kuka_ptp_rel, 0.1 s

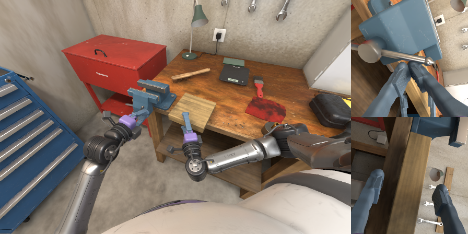R joints 34 41 -91 116 -54 -95 13, 452 -203 18, 97 -23 0, 0 0 100, 75. L joints 10 4 -33 112 -158 42 -110, 502 -44 83, 68 -69 -24, 5 -29 96, 0. Torso joints 235. Camera 114 -28 473, 62 -24 -74, -36 -93 0

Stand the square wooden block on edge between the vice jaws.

R: PTP_REL {A1 0.60, A2 0.74, A3 -0.13, A4 -0.10, A5 0.56, A6 0.55, A7 0.65}
